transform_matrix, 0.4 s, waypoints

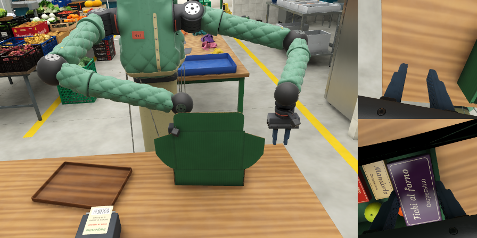R 706 163 128, 5 -1 -100, -10 -99 0, 54. L 702 551 145, 0 0 -100, -10 -99 0, 32. Base. Camera 1618 163 778, -88 -1 -48, 2 100 -6
right matrix: 0.994 -0.100 0.049 0.706 -0.100 -0.995 -0.007 0.163 0.050 0.002 -0.999 0.128; gripper: 0.054
left matrix: 0.995 -0.101 0.002 0.702 -0.101 -0.995 0.000 0.551 0.002 0.000 -1.000 0.145; gripper: 0.032
base: 0.000 0.000 0.000

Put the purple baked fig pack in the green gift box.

right matrix: 0.993 -0.108 0.054 0.710 -0.108 -0.994 0.001 0.186 0.053 -0.006 -0.999 0.047; gripper: 0.052
left matrix: 0.995 -0.101 0.002 0.702 -0.101 -0.995 0.000 0.550 0.002 0.000 -1.000 0.146
